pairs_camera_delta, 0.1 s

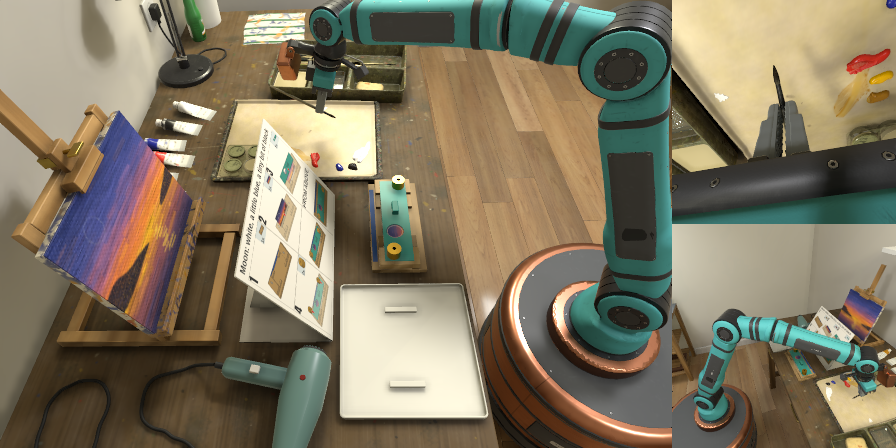R -40 -298 1113, -16 60 78, -11 78 -62, 5. Base. Camera 763, -4 -62 -78

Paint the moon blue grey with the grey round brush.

position x=+24 y=+25 z=-27 rotation rx=+1.7 ry=-8.6 rz=+6.8 grip=-5
